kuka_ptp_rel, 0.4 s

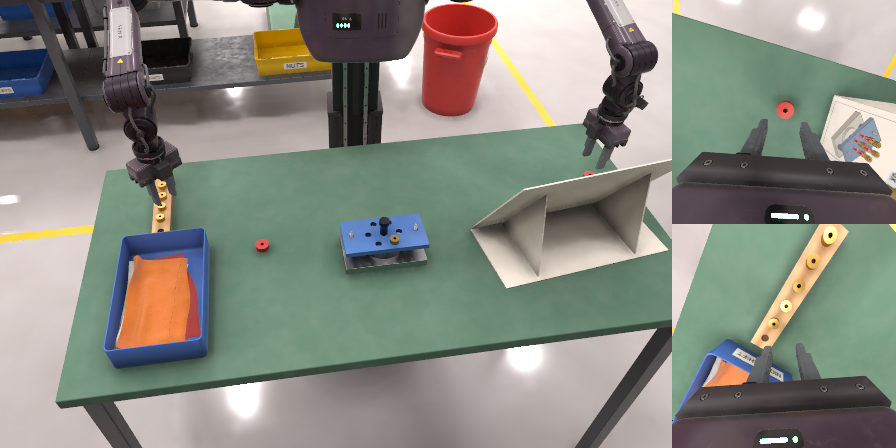R joints 101 94 -123 105 -69 -6 54, 330 -477 967, 0 1 -100, -72 70 0, 33. L joints 82 111 -114 94 -58 1 -1, 205 605 935, 0 0 -100, 96 28 0, 46. Torso joints 865. Base. Camera 1329 -88 1872, -70 1 -72, 3 100 -1

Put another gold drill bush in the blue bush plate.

R: PTP_REL {A1 -4.82, A2 -1.93, A3 -3.36, A4 -6.48, A5 8.73, A6 1.86, A7 -4.71}
